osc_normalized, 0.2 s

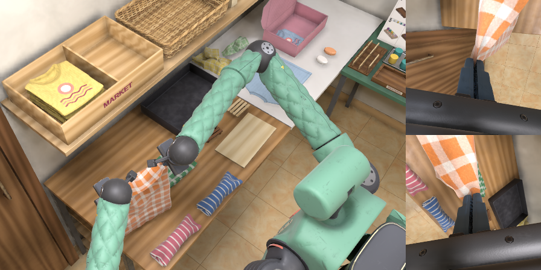R 589 166 1257, 49 -7 -87, 86 -12 50, 2. L 621 400 1257, 50 -7 -86, -86 12 -50, 2. Base. Camera -25 700 2474, 39 -46 -80, -73 -68 4

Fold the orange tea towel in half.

[-0.032, 0.008, -0.060, 0.000, 0.000, 0.000, 0.99, -0.026, 0.009, -0.056, 0.000, 0.000, 0.000, 0.97, 0.000, 0.000, 0.000]
